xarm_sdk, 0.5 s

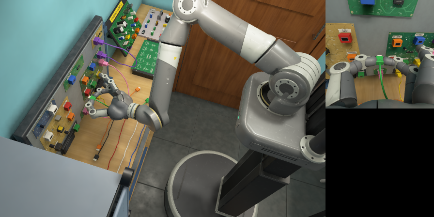R 705 113 1063, 98 -9 -19, -9 -100 0, 11, tips 0 -18 157, 30 98 174, 0 16 160, -30 100 174. Base. Camera 342 651 1946, 8 -56 -83, -95 -31 11
arm.set_servo_cartesian([705.1, 113.4, 1063.2, 179.9, -78.8, -5.1])
arm.set_gripper_position(62)
arm.move_thumb(0.0, -18.4, 157.0)
arm.move_index(30.3, 98.4, 174.2)
arm.move_middle(0.0, 16.0, 159.7)
arm.move_ring(-30.3, 100.3, 173.7)
base.move(0.0, 0.0, 0.0)

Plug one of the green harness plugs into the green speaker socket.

arm.set_servo_cartesian([699.6, 208.4, 1011.7, 179.7, -78.8, -2.1])
arm.set_gripper_position(0)
arm.move_thumb(0.0, 2.5, 144.0)
arm.move_index(30.3, 95.3, 175.9)
arm.move_middle(0.0, -15.4, 138.2)
arm.move_ring(-30.3, 95.2, 176.2)
base.move(0.1, 0.0, 0.0)
